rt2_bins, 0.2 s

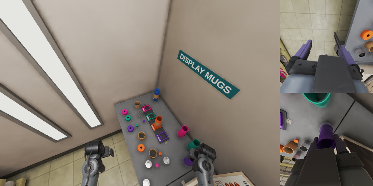R 276 -405 954, 0 0 -100, -70 -72 0, 53. L 432 167 1009, 0 0 -100, 0 -100 0, 94. Base. Head -15 48. Camera 236 -20 1798, 64 -17 -75, -25 -97 0

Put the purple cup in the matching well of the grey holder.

0 145 135 139 128 128 132 121 128 128 128 128 128 128 0 128 128 128 128 128
